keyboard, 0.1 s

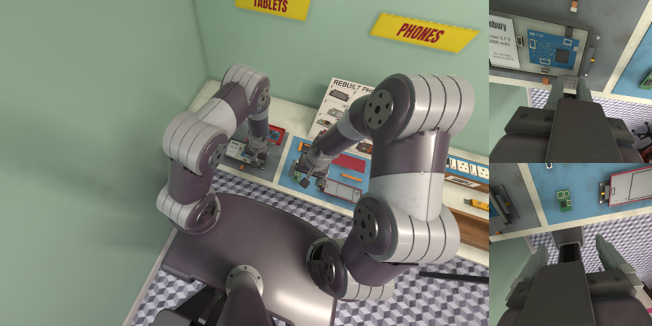R 229 678 274, 0 100 0, 93 0 -36, 94. L 52 779 397, 1 100 0, 93 -1 -37, 28. Camera 842, 0 90 44, 100 0 0

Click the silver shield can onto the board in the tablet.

R> w1 L> a2 f4 w11 x27
